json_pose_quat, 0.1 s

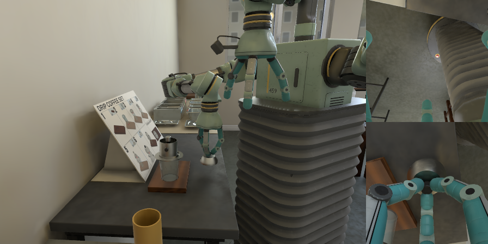R 357 -82 78, 0 0 -100, -24 97 0, 10, tips 0 -13 146, 12 7 146, -11 6 146. L 385 158 305, 0 0 -100, 18 -98 0, 142, tips 0 82 147, 71 -41 147, -71 -41 147. Base. Camera 765 571 386, -41 -88 -25, -90 43 -2
{"right": {"position": [0.357, -0.082, 0.078], "rotation": [0.001, -0.121, 0.993, 0.001], "gripper": 0.010, "thumb": [0.000, -0.013, 0.146], "index": [0.012, 0.007, 0.146], "middle": [-0.011, 0.006, 0.146]}, "left": {"position": [0.385, 0.158, 0.305], "rotation": [0.000, 0.996, 0.092, 0.000], "gripper": 0.142, "thumb": [0.000, 0.082, 0.147], "index": [0.071, -0.041, 0.147], "middle": [-0.071, -0.041, 0.147]}, "base": [0.000, 0.000, 0.000]}

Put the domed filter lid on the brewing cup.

{"right": {"position": [0.366, -0.082, 0.157], "rotation": [0.000, -0.122, 0.993, 0.000], "gripper": 0.000, "thumb": [0.000, -0.005, 0.142], "index": [0.000, 0.000, 0.140], "middle": [0.000, 0.000, 0.140]}}
